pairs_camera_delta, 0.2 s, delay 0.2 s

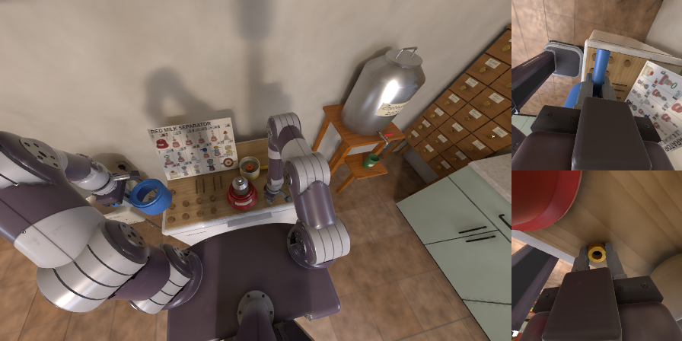R 86 152 924, 0 54 84, 54 -71 46, 33. L -468 114 637, 0 53 85, -22 -83 52, 18. Base. Camera 888, 0 -54 -84

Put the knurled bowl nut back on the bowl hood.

R: position x=-4 y=-16 z=-23 rotation rx=-0.1 ry=-1.9 rz=-3.1 grip=-10 | L: position x=+0 y=+0 z=+0 rotation rx=+0.0 ry=+0.1 rz=+0.0 grip=-18 | base forward=+0 left=+0 turn_left=+0.0
